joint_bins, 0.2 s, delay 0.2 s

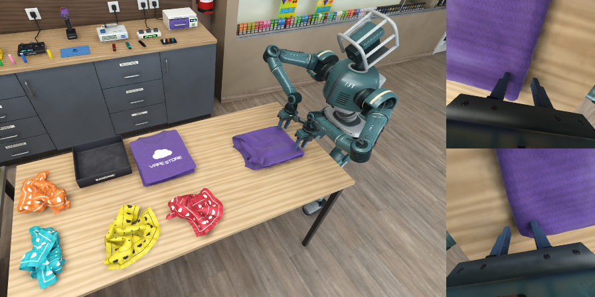R joints 102 28 -121 126 -105 66 11, 344 -92 34, 14 -1 -99, 99 0 14, 42. L joints 80 34 -98 125 67 -84 4, 348 85 35, 15 -1 -99, -99 0 -15, 45. Torso joints 353. Base. Camera 1255 848 1102, -33 -61 -72, -90 42 6

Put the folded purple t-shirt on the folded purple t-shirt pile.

127 128 127 128 127 128 129 98 128 128 128 128 127 128 128 105 128 128 128 128
